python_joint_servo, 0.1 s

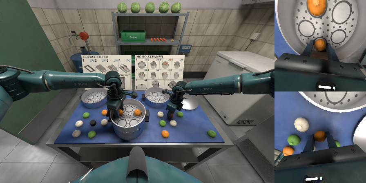R joints 100 38 -127 94 -83 59 2, 477 -216 30, 0 0 -100, 76 -65 -1, 38. L joints 93 32 -101 106 -90 80 -33, 427 96 114, 1 0 -100, -96 30 -1, 43. Torso joints 386. Base. Head 0 40. Camera 114 0 524, 77 0 -64, 0 -100 0
right.servo_j([1.741, 0.662, -2.218, 1.641, -1.451, 1.023, 0.041])
right.gripper.move(0.038)
left.servo_j([1.627, 0.552, -1.764, 1.846, -1.577, 1.396, -0.580])
left.gripper.move(0.043)
torso.move(0.386)
base.move(0.000, 0.000, 0.000)
head.move(-0.001, 0.698)

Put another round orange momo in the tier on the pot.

right.servo_j([1.741, 0.662, -2.217, 1.641, -1.450, 1.023, 0.041])
right.gripper.move(0.034)
left.servo_j([1.626, 0.553, -1.764, 1.846, -1.578, 1.394, -0.581])
left.gripper.move(0.052)
